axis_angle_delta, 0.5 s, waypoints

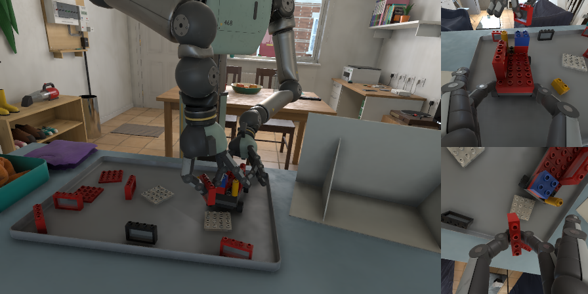R 573 -384 117, 3 12 -99, 20 97 12, 0, tips 0 -9 144, 23 90 140, 0 5 146, -23 84 143. L 451 -215 49, 60 -67 -43, -77 -64 -7, 58, tips 0 40 145, 23 -82 144, 0 -36 146, -23 -84 143. Base. Camera 984 -638 410, -76 52 -38, 54 84 6

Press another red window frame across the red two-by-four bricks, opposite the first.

right position: -7.6 8.0 4.8; rotation: 0.00 0.01 -1.00 18.2; thumb: 0.0 1.1 -0.5; index: 0.0 0.0 0.0; middle: 0.0 -1.7 -0.9; ring: 0.0 0.4 -0.3
left position: 0.0 0.0 -0.1; rotation: 0.93 0.29 0.24 0.1; gripper: 4.4; thumb: 0.0 -1.2 -0.1; index: 0.0 0.0 0.0; middle: 0.0 1.7 -0.3; ring: 0.0 -0.5 -0.4
base: 0.0 0.0 0.0
